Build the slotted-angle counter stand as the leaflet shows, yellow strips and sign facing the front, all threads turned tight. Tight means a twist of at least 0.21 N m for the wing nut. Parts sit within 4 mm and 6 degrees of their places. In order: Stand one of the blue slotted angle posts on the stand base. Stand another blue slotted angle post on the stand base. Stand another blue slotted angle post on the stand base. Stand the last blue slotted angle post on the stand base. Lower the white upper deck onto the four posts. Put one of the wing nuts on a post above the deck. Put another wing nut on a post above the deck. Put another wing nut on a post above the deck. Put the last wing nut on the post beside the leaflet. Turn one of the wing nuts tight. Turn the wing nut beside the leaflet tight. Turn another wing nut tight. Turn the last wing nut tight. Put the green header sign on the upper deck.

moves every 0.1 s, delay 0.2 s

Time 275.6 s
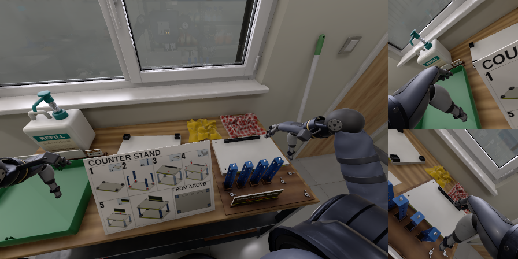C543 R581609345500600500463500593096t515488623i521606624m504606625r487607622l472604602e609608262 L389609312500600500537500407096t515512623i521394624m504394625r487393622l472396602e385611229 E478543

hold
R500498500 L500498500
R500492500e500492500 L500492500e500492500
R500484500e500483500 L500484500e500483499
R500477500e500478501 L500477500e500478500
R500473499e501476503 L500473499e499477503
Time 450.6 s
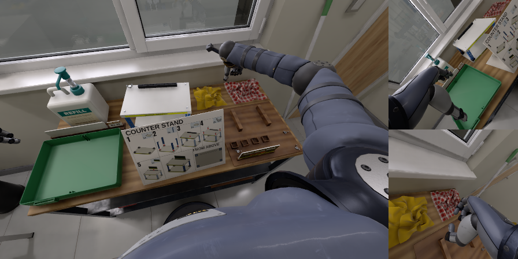C557 R548627414500600501565499576014t518526606i518567608m506543574r490540566l479539559e581564331 L369588286500600500482500402096t515512623i521396625m504394625r487393621l472396602e367548184 E480557

R544522461499509500500
R544522462499509500500
R545521462499509500500
R544521462500509500500
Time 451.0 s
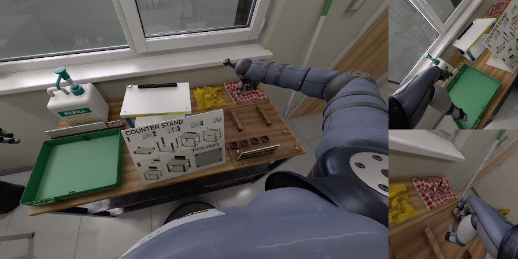C557 R566636397500600501574499567014t518526606i518567608m506543574r490540566l479539559e598565320 L369588286500600500482500402096t515512623i521396625m504394625r487393621l472396602e367548184 E480557

R544521462500509500500
R544521461499509500500
R544521462499509500500
R544521462500509500500
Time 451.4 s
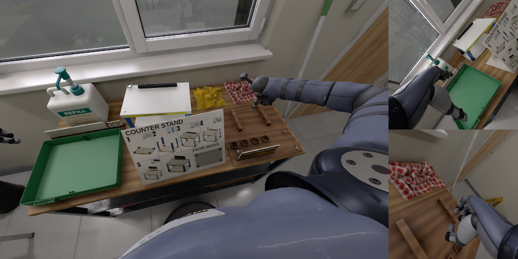C557 R585646380500600501582500557014t518526606i518567608m506543574r490540566l479539559e611564308 L369588286500600500482500402096t515512623i521396625m504394625r487393621l472396602e367548184 E480557

R544521462500508500500
R545521461499509500500
R544521461499509500500
R544521462500509500500
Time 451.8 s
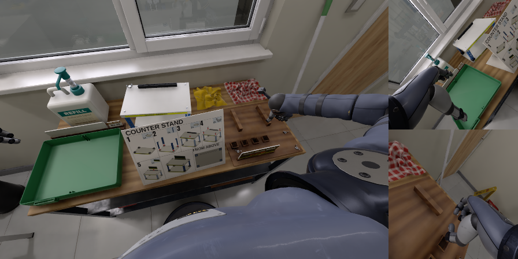C557 R604655364500600501589500546014t518526606i518567608m506543574r490540566l479539559e619560297 L369588286500600500482500402096t515512623i521396625m504394625r487393621l472396602e367548184 E480557

R544521462500509500500
R544521462500509500500
R540519465500508500500
R533515471500506500500
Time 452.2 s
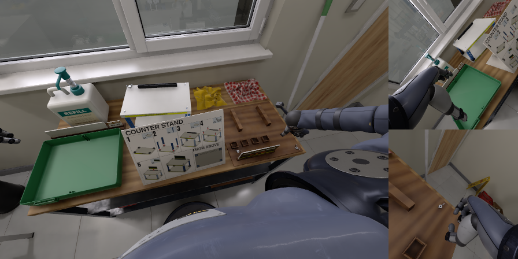C557 R623664347500600500594500533014t518526606i518567608m506543574r490540566l479539559e623556290 L369588286500600500482500402096t515512623i521396625m504394625r487393621l472396602e367548184 E480557

R523511480500504500500
R515507487499503499500
R507503494
R502501498500501500500
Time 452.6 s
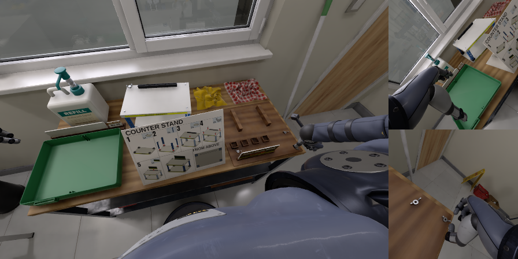C557 R637671334500600501597500524014t518526606i518567608m506543574r490540566l479539559e624555288 L369588286500600500482500402096t515512623i521396625m504394625r487393621l472396602e367548185 E480557

hold
hold
hold
hold
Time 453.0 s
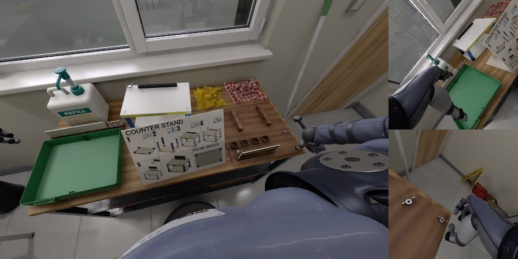C557 R639672333500600500597500523014t518526606i518567608m506543574r490540566l479539559e624555288 L369588286500600500482500402096t515512623i521396625m504394625r487393621l472396602e367548184 E480557

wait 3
R499502502t500501500
R499505504
R499510506
R498515507
R498517506
